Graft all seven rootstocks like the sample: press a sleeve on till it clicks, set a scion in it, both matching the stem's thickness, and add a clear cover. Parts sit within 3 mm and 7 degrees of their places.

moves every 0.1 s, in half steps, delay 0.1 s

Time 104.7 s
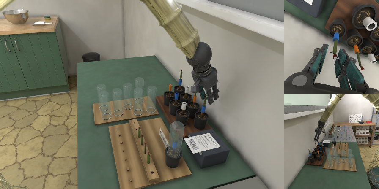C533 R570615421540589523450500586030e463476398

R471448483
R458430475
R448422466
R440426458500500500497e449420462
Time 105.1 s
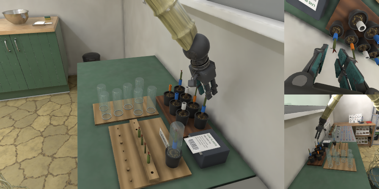C533 R565605418540589523450500586030e457468396

R433436451e452418449
R428448443e455424445
R423462440e461430436
R419474437e472432420
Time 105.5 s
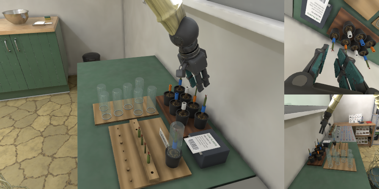C533 R551591408541588524450500586027e447450385

R418488433e493438392
R422498434e510446371
R434506445e510466398
R448508458e473486500
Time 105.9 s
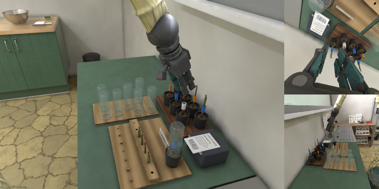C533 R534587394541588523450500586027e446436360

R456510468e447498572
R453508473e452502569
R436508457
R426512435500502500500
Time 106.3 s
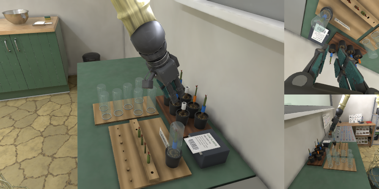C533 R524589386540589524449500586027e437434367

R426526427
R430538438e481528568
R441558450e512550578
R458576458e541574585
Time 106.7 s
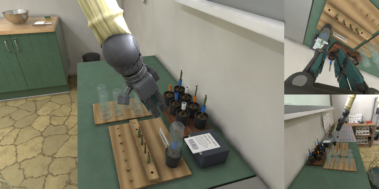C533 R506595371541588524450500587027e431441385

R485594474e564594581
R509602496e573602571
R524596511e568598556
R527582516e556586543
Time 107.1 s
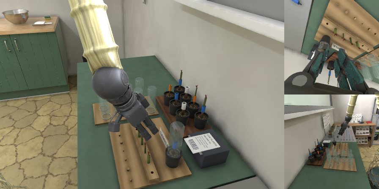C533 R504615367540589523450500587027e445462401

R522556513e537562528
R514534509e521538517
R507516506e511518506
Re503506503
